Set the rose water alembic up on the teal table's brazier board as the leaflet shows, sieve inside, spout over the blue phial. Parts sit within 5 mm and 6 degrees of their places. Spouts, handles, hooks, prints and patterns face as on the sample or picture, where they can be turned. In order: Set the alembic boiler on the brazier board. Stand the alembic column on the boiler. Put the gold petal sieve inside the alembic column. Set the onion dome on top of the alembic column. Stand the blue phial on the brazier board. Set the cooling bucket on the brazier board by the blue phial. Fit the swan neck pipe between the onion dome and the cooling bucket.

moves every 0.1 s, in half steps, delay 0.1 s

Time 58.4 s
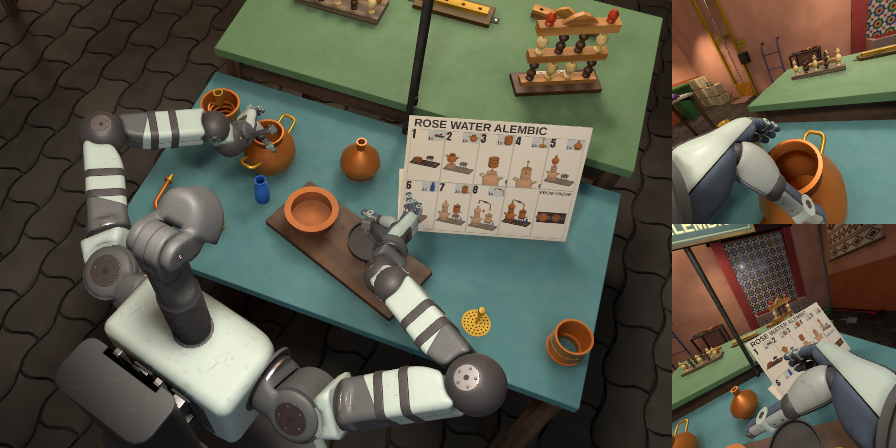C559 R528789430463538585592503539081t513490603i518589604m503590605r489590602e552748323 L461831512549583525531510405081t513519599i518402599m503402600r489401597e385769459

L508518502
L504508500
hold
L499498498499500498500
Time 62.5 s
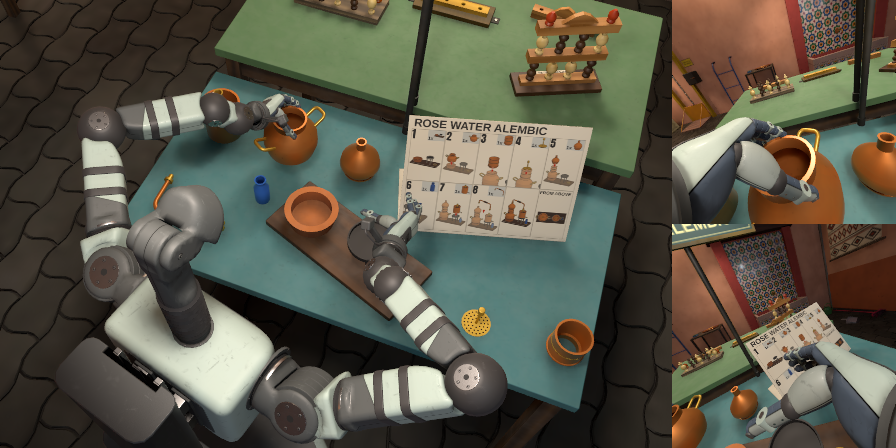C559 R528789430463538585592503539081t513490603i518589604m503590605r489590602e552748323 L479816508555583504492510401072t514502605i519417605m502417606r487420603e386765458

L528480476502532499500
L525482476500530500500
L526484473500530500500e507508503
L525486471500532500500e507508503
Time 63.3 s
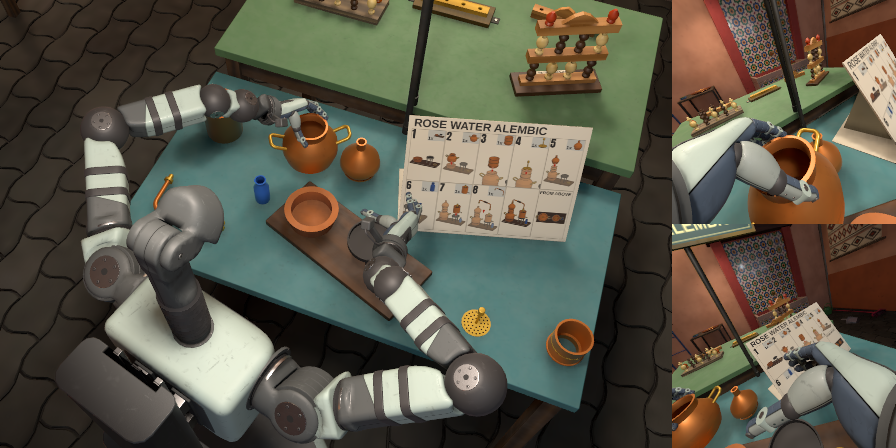C559 R528789430463538585592503539081t513490603i518589604m503590605r489590602e552748323 L490812496551583478447510416072t514502605i519417605m502417606r487420603e387765458

L515494466502532499500
L511494463500530500500
L508494463500530500500
L505496462500532500500
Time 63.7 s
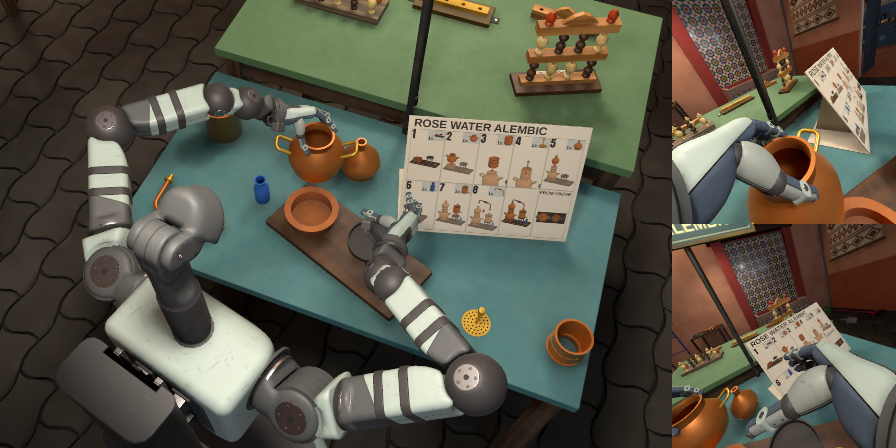C559 R528789430463538585592503539081t513490603i518589604m503590605r489590602e552748323 L493811488545583466428511431072t514502605i519417605m502417606r487420603e389765458

L504498460500532500500
L503498459500530500500
L501500458500530500500
L495500456500532500500
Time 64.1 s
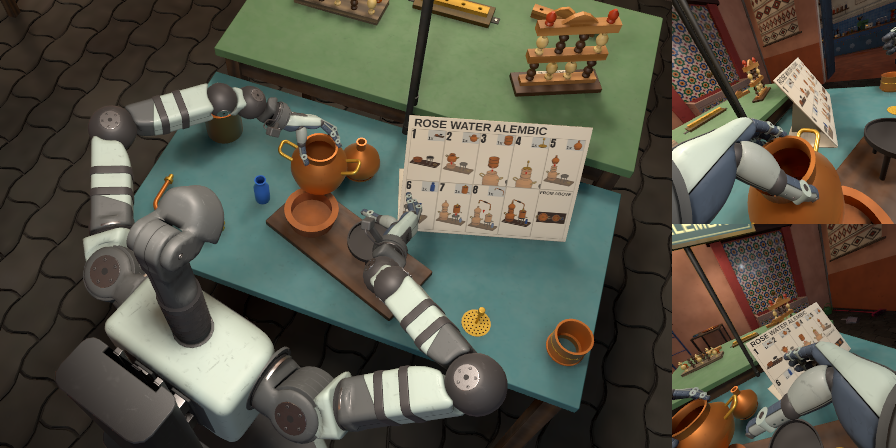C559 R528789430463538585592503539081t513490603i518589604m503590605r489590602e552748323 L494811479535583456414511450072t514502605i519417605m502417606r487420603e391765459

L492500456499532498500
L490500455499530498500
L488504456500528500500
L485502460502524499500
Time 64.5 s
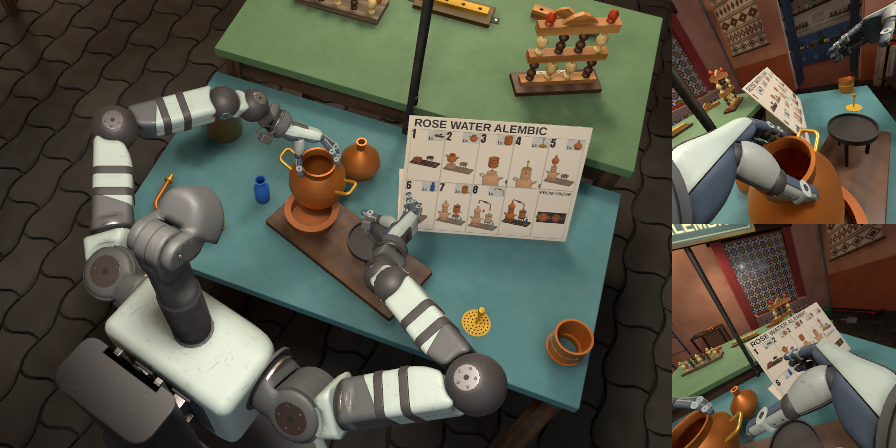C559 R528789430463538585592503539081t513490603i518589604m503590605r489590602e552748323 L492812470525582448405511472072t514502605i519417605m502417606r487420603e392765459

L483502464502520499500
L485500471500514500500
L489498481500510500500
L494496490500506500500
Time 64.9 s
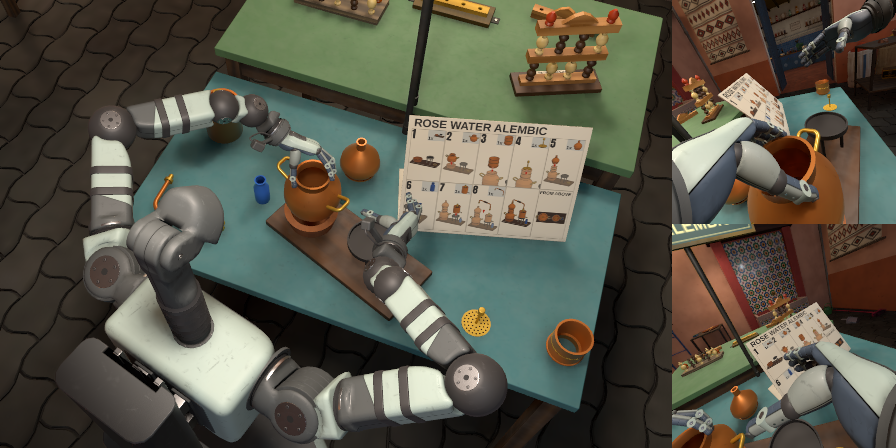C559 R528789430463538585592503539081t513490603i518589604m503590605r489590602e552748323 L489813463518582446402512485072t514502605i519417605m502417606r487420603e391765459

L497496495
hold
hold
hold
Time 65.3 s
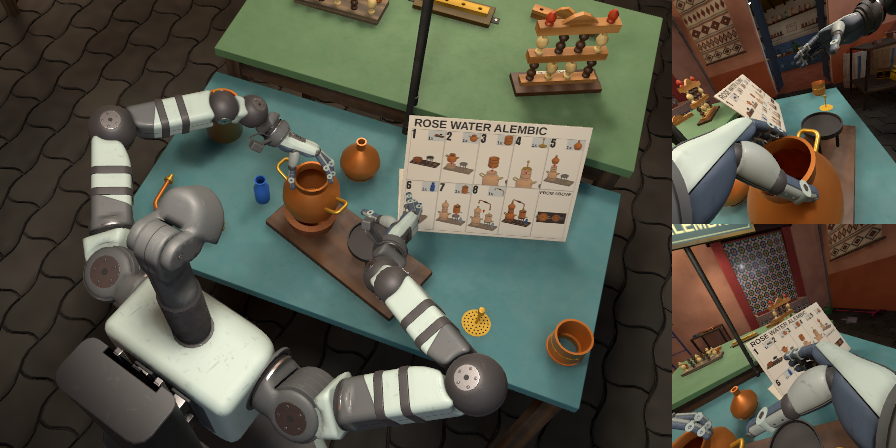C559 R528789430463538585592503539081t513490603i518589604m503590605r489590602e552748323 L489813462517582445402512487072t514502605i519417605m502417606r487420603e391765459

L497506502
L496516505501500497500
L495522503
L497520502
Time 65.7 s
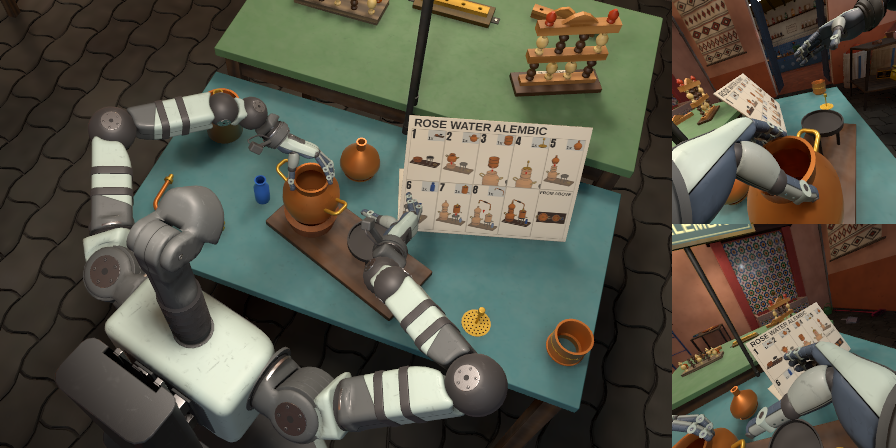C559 R528789430463538585592503539081t513490603i518589604m503590605r489590602e552748323 L488816463518582445402513487072t514502605i519417605m502417606r487420603e391766459

L499516498e503518505
L499514498e508518505
L499512498e504508502
L499510498
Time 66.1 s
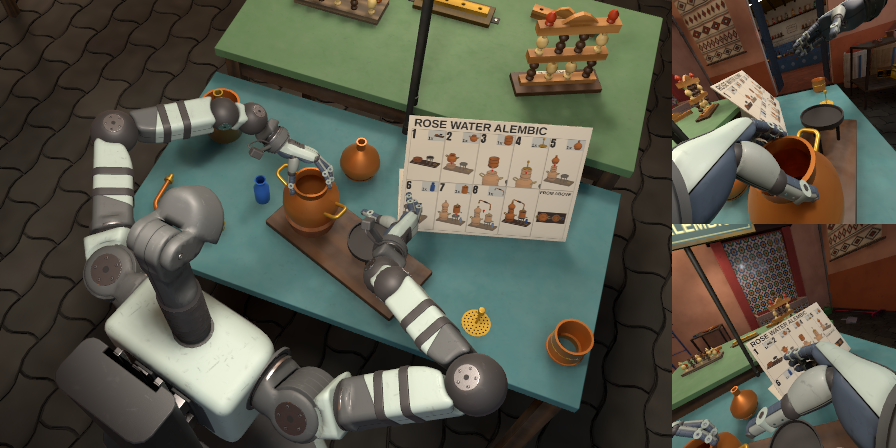C559 R528789430463538585592503539081t513490603i518589604m503590605r489590602e552748323 L488821463518582445402513487072t514502605i519417605m502417606r487420603e391769460

L499506498
L499502498
L499502498
hold
hold
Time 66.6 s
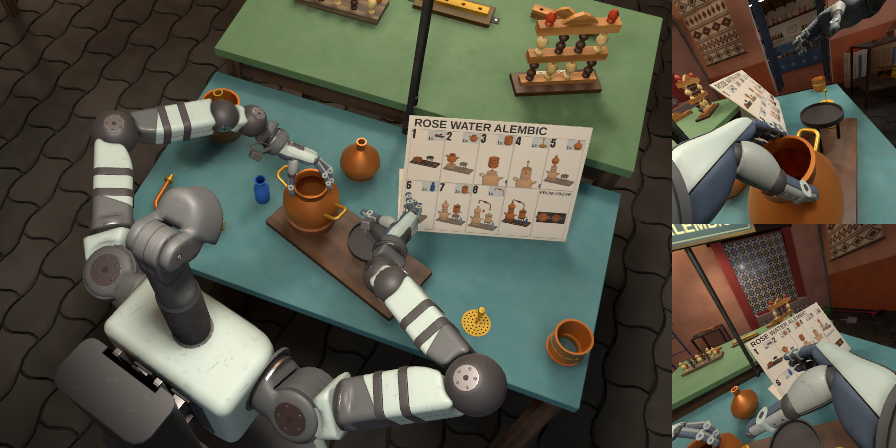C559 R528789430463538585592503539081t513490603i518589604m503590605r489590602e552748323 L488822463518582446402513487072t514502605i520417605m502417606r487420603e391770460

L499504498t498482501i499507501m500507500r501508501
Lt499500500i499500500m500501500r499500500
Lt500501500i500499500m500499500r500499500
hold
Lt500499500i500500501m500499500r500499500
Lt500499501
Lt500501500i500499500m500495499r500496500
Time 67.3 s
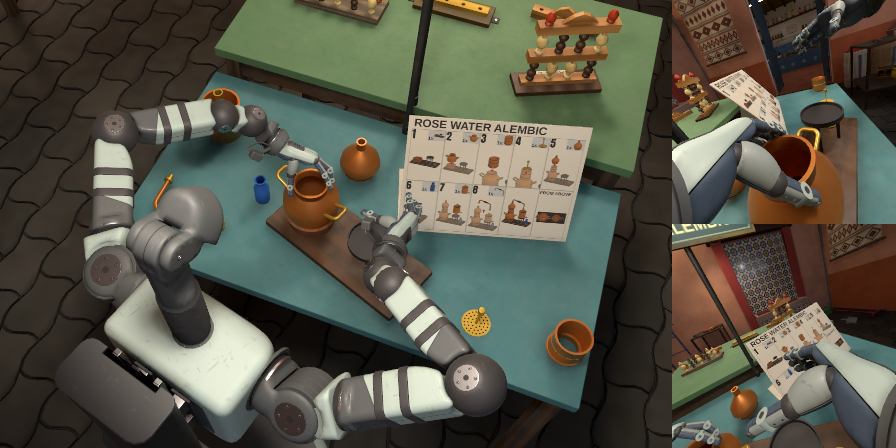C559 R528789430463538585592503539081t513490603i518589604m503590605r489590602e552748323 L488822463518582446402513487079t515506604i520414605m502415606r487417603e391770460

Lt499508497i499494497m501491497r501492499
Lt498511495i498490495m501488495r502487496
R501500497t500502501i500498501m500498500r500498500 L499498498t498515492i498486492m501488493r502487494
R511504491t500505501i500495501m500494500r500495500 L496484505t499512493i498485491m500488492r502487492
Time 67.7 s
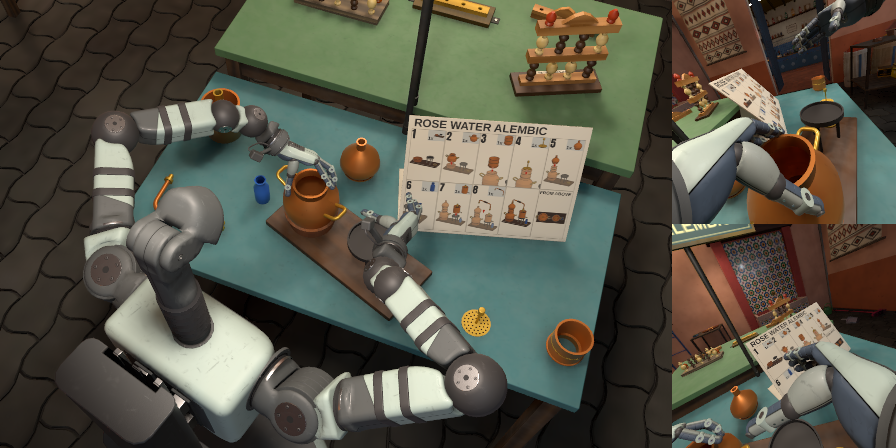C559 R528789430463538585592503539081t513490603i518589604m503590605r489590602e552748323 L488822463518582446402513487081t513515601i518409604m503405602r488407601e391770460

R528508484499500498500t500508501i500492501m500491500r500491500 L492466514t497510493i500487491m500488491r501488492
R546514472496502498500t500510500i500490500m500490500r500490500 L488450526t500509493i500487490m500493494r501489491
R564522462495502499500t500511500i500490500m500489500r500489500 L479444538t500507493i501491492m500494495r500492493
R578526456495502499500t500511500i500490500m500489500r500489500 L464444556i500493493
